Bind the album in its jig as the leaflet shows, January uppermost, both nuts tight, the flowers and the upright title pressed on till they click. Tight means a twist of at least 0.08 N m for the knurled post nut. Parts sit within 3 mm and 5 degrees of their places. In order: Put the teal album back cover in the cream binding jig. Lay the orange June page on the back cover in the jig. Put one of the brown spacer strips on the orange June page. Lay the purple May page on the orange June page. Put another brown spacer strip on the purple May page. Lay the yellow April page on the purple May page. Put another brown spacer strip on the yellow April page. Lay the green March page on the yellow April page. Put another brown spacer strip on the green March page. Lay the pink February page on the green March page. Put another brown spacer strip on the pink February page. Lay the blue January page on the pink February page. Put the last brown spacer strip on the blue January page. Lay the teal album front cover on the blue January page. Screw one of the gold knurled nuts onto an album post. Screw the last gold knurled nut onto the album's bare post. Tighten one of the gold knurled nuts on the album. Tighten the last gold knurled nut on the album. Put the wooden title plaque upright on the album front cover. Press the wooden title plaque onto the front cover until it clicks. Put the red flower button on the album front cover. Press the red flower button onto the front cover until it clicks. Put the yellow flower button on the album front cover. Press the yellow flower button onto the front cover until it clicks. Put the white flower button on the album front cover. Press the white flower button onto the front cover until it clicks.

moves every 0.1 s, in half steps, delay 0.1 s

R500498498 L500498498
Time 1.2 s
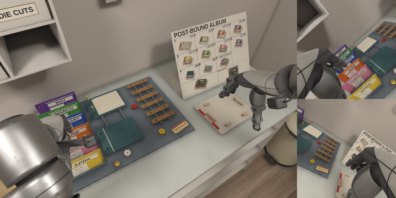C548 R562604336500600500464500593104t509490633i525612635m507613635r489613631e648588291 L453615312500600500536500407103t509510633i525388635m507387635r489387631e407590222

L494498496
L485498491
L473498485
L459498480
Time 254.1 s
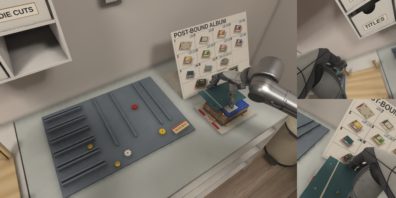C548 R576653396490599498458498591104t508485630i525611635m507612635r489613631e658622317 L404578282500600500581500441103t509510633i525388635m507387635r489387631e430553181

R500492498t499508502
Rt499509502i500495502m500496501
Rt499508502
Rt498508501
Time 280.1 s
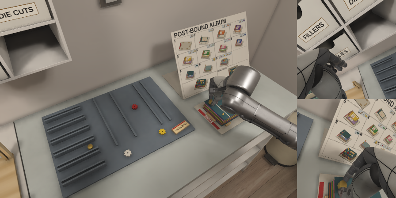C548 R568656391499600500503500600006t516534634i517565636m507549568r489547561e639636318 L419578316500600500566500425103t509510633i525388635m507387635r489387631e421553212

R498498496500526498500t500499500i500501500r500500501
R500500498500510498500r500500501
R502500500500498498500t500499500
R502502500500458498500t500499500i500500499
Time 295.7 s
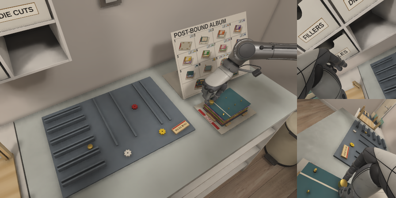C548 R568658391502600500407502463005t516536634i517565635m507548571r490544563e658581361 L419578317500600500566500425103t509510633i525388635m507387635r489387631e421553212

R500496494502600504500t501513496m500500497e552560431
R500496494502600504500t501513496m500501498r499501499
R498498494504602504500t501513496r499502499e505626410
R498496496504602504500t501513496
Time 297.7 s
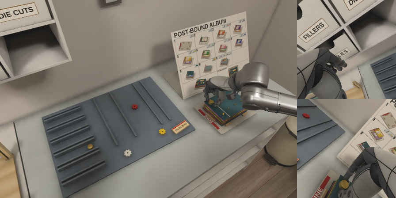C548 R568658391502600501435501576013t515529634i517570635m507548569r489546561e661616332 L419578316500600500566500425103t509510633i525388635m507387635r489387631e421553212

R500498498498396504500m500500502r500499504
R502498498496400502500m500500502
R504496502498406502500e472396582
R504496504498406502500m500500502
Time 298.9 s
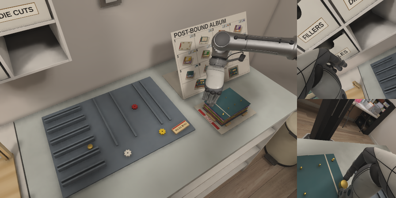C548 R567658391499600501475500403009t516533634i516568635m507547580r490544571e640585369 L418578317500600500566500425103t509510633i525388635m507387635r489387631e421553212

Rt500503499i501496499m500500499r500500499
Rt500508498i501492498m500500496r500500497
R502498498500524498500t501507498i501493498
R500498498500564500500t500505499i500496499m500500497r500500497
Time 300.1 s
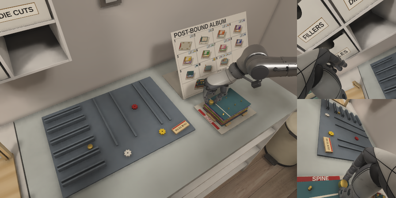C548 R568658391502600500401502513005t516535634i517565635m507548570r490545562e667583353 L419578317500600500566500424103t509510633i525388635m507387635r489387631e421553212

R498496496504602504500t501512497r499502499
R500496496504604502500t501512497
R500496496504606500500t501512497
R498498498504606500500t501512496
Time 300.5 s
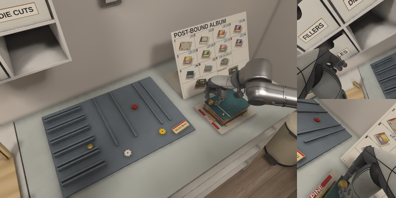C548 R568658391500600499438501579006t516534634i518565635m507549568r489547560e666609335 L419578317500600500566500425103t509510633i525388635m507387635r489387631e421553212

R498496498502604500500t501512496
R498496498502604498500t501512497
R498496496502586498500t500507498i500494498
R498496496502546498500t500501500i500499500e436524500
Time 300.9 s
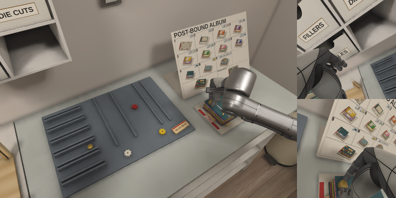C548 R568658391498600500510500599006t516534634i518565635m507549568r489547560e643631324 L419578317500600500566500425103t509510633i525388635m507387635r489387631e421553212

R500496498502516496500t500499500i500501500
hold
R500494498500502500500t500499500
R500492498i500501500
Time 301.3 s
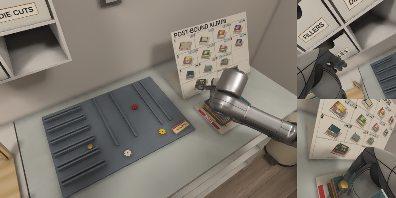C548 R568657391500600501523499597009t516533634i517567635m507549568r489547560e636634324 L419578316500600500566500425103t509510633i525388635m507387635r489387631e421553212

R502486498t499496500i500504500
R502474500i499506500m500499505r500498505
R502468500t499496500m500499504r501497507
R502470498m500497506r501497507
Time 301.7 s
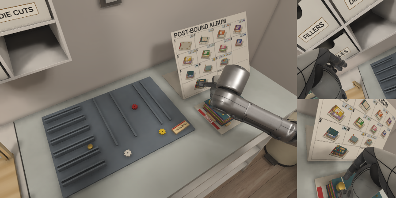C548 R568653391499600501524500597015t515529634i517572636m507548571r489545563e635634325 L418578316500600500566500425103t509510633i525388635m507387635r489387631e421553212

R500480498m500499506r500499505
R500490498m500500505r500500504
Rm500501504
hold
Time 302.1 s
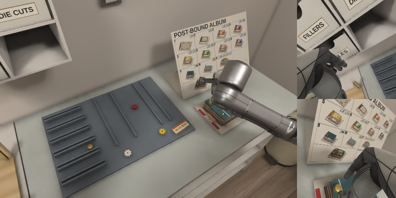C548 R568650391500600500524500597016t515528634i516574636m507546578r489544571e634634326 L418578316500600500566500425103t509510633i525388635m507387635r489387631e421553212

R502498500m500500502
Rm499501502
hold
R502498500
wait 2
R488498499500494500500t500499500i500501500
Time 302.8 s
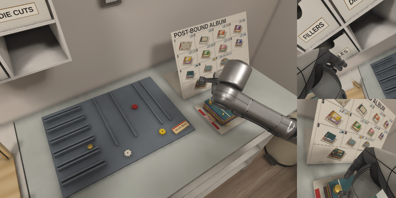C548 R568650391500600500524500597017t515528634i516574636m506547580r489544571e634633326 L419578316500600500566500425103t509510633i525388635m507387635r489387631e421553212

R470494498498486502500t500498500
R446490495496474504500e481492523
R421488492494464506500e474488531
R401486491492456508500e462488536
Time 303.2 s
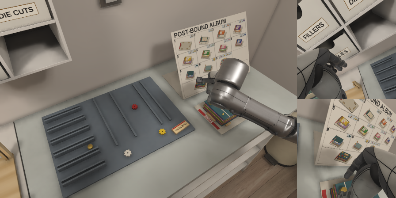C548 R561649391498600499513501599019t515526634i517575636m506547580r489544571e631633329 L419578316500600500566500425103t509510633i525388635m507387635r489387631e421553212

R387484490493450510500e452486541
R381482491491448513500
R381480491491446513500
R379480491493446512500
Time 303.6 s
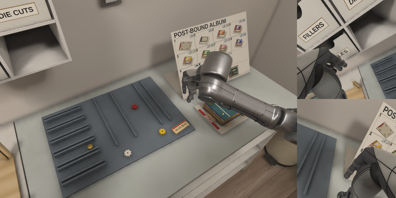C548 R537646389494599491477507597019t514526634i517575636m506547580r489544571e621629337 L418578316500600500566500425103t509510633i525388635m507387635r489387631e421553212

R379482489493446512500
R379482489491446513500
R383484486493448512500
R387492476497448512500
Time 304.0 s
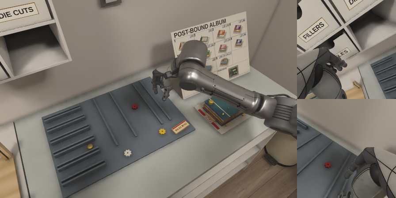C548 R510643386493598482440510579019t514526634i517575636m506547580r489544571e607624347 L418578316500600500566500425103t509510633i525388635m507387635r489387631e421553212

R392502464501448510500
R399514447506446508500
R406524433510448505500
R410532425514448505500
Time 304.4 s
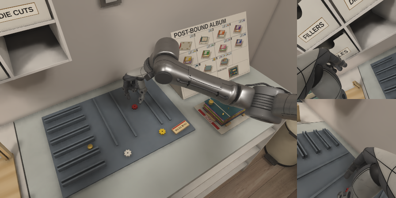C548 R486644379496598479413507549019t514526634i517575636m506547580r489544571e591618351 L418578316500600500566500425103t509510633i525388635m507387635r489387631e421553212

R413538419514448505500
R415538417514448505500
R415538419516448505500
R422534424516452505500
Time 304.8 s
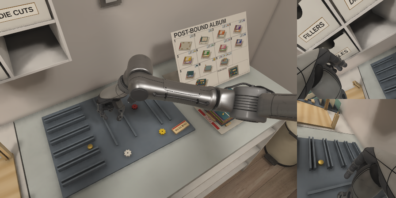C548 R467652362500599489401502512019t514526634i517575636m506547580r489544571e577615349 L418578316500600500566500425103t509510633i525388635m507387635r489387631e421553212

R434530434512460503500
R451522451508470504500
R466514466506478504500
R483508479504486502500
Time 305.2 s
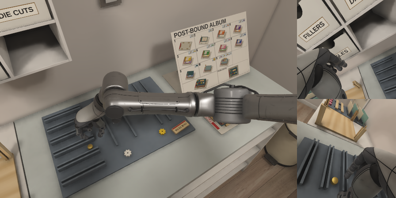C548 R451659348501600498402501481019t514526634i517575636m506547580r489544571e562611344 L418578316500600500566500425103t509510633i525388635m507387635r489387631e421553212

R493502490502494502500
hold
hold
hold
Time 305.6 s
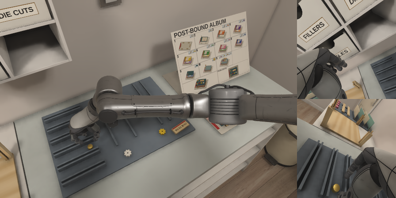C548 R448660346500600500403500475019t514526634i517575636m506547580r489544571e559610343 L418578316500600500566500424103t509510633i525388635m507387635r489387631e421553212

R504500498
R504504498
R504508496
R504512496
R502516496
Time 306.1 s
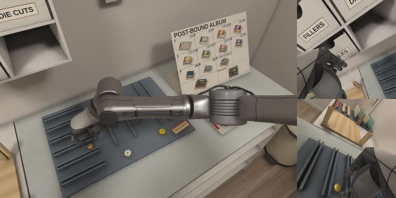C548 R448662345500600500403500475019t514526634i517575636m506547580r489544571e559610342 L418578316500600500566500425103t509510633i525388635m507387635r489387631e421553212

R502518498
R502516498
R504516500
R504514500
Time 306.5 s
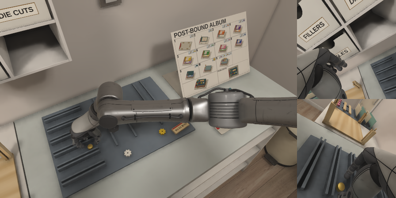C548 R448666345500600500403500475019t514526634i517575636m506547580r489544571e559611341 L418578316500600500566500425103t509510633i525388635m507387635r489387631e421553212

R504510500
R502506500
R502502500
hold
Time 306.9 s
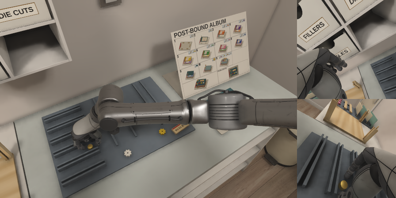C548 R448669345500600500403500475019t514526634i517575636m506547580r489544571e559612340 L418578316500600500566500425103t509510633i525388635m507387635r489387631e421553212

Rt500502500i499498500
Rt501505500i500495500
Rt501505500i500494500
R504500500t501505500i500494500
Rt500504500i500494500
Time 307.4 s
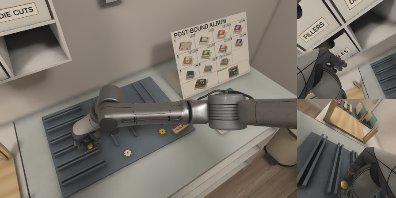C548 R448669345500600500403500475013t515530634i516571636m506547580r489544571e559612340 L418578316500600500566500425103t509510633i525388635m507387635r489387631e421553212

Rt501504500i501493499
R504500500t501504500i501492499
Rt500500499i500497499
Rt500504498i500494498m500500498r500500499
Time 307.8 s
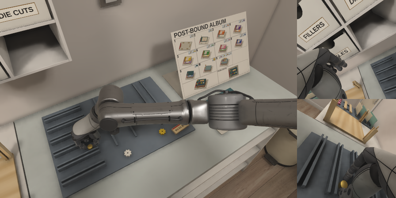C548 R448669345500600500403500475007t516533634i517567636m506547580r489544571e559612340 L418578316500600500566500425103t509510633i525388635m507387635r489387631e421553212

Rt501505498i501494498m500500496r500500497
Ri501495499
Rt500505499m500500497r500500497
R504496500m500500497r500500497
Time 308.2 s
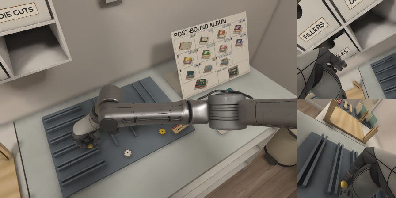C548 R448669345500600500403500475007t516533634i517565635m506548577r489544568e559612340 L418578316500600500566500425103t509510633i525388635m507387635r489387631e421553212

R504492500m500500497
R502486498i500496499m500500497r500501498
R502478498
R502472500
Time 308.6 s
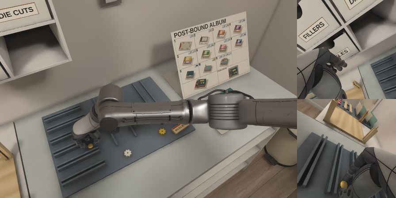C548 R449668345500600500403500475007t516533634i517565636m506548574r489544565e559612340 L418578316500600500566500425103t509510633i525388635m507387635r489387631e421553212

R502466500
R504466500
R502472500
R502480500
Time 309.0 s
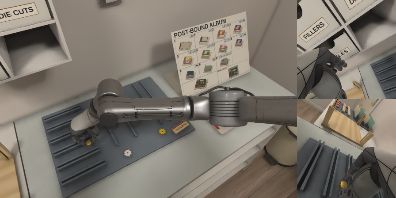C548 R449661345500600501403500475007t516533634i517565636m507548573r489545565e560611342 L418578316500600500566500425103t509510633i525388635m507387635r489387631e421553212

R502488498
hold
hold
R518496503498496500500
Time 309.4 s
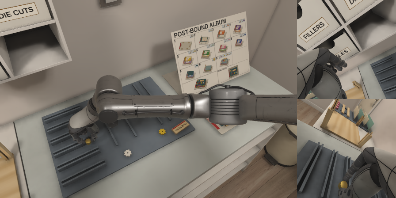C548 R448659345500600500403500475007t516533634i517565636m507548573r489545565e560610343 L418578316500600500566500425103t509510633i525388635m507387635r489387631e421553212

R534492508496492500500
R557490515494488500500
R575486518492484498500
R598484525490478499500
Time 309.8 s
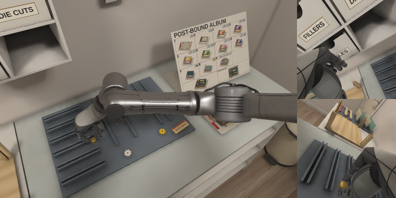C548 R455658346500600498405499470007t516533634i517565636m507548573r489545565e566611346 L418578316500600500566500424103t509510633i525388635m507387635r489387631e421553212

R610482528490474499500
R616482530488474497500
R616480528488474495500
R616480528488474497500
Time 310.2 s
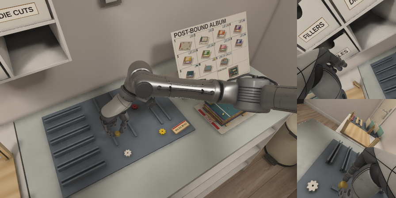C548 R477654352501600492411497454007t516533634i517565636m507548573r489545565e584611356 L418578316500600500566500424103t509510633i525388635m507387635r489387631e421553212

R616482530488472497500
R614482530488472497500
R614484528488472497500
R616486528492470498500
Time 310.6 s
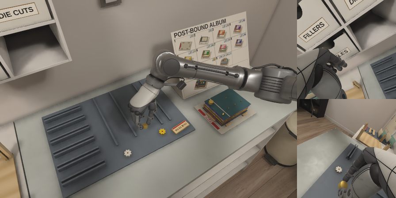C548 R502651357505599485422494437007t516533634i517565636m507548573r489545565e602607362 L418578316500600500566500425103t509510633i525388635m507387635r489387631e421553212

R616490530496466500500
R616494528500464502500
R616498528504462504500
R618500528508460506500
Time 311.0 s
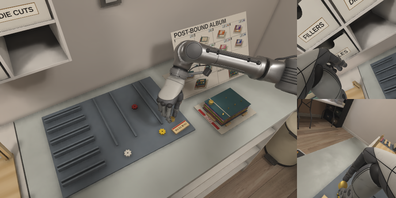C548 R527649364507599485440492420007t516533634i517565636m507548573r489545565e618602365 L419578316500600500566500424103t509510633i525388635m507387635r489387631e421553212

R618502528508458506500
R616502528508458506500
R612502528508460506500
R603502524508464506500
